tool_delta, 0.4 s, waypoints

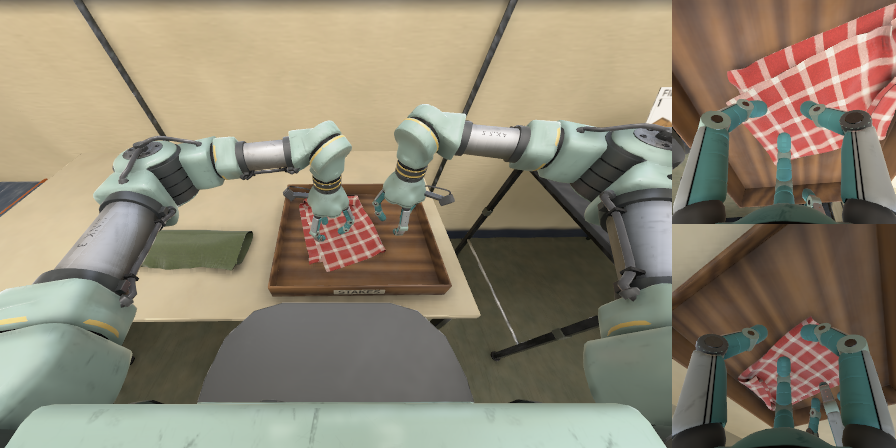R 151 440 378, 0 100 0, -85 0 -53, 44, tips 0 -30 147, 26 15 147, -26 15 147. L -18 462 369, 0 100 1, -40 -1 92, 44, tips 0 30 147, 26 -15 147, -26 -15 147. Base. Head 0 50. Camera 531, 0 77 64, 100 0 0

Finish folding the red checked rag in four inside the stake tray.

R501501500500500500500t500500500i501500500m500500500 L490477539500501489501t500500500i500500500m500500500 B500500500
